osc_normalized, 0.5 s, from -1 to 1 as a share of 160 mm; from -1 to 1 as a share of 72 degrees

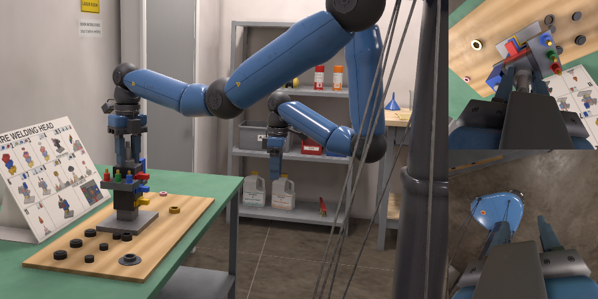R 293 -325 970, 0 0 -100, 0 -100 0, 53. L 655 1 1059, 0 0 -100, 62 79 0, 35. Base. Camera 71 1314 1395, 23 -95 -21, -97 -24 3

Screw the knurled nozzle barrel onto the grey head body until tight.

[0.000, 0.000, 0.000, 0.000, 0.000, 0.000, -0.13, 0.004, 0.004, -0.001, 0.000, 0.000, -0.782, 1.00, 0.000, 0.000, 0.000]
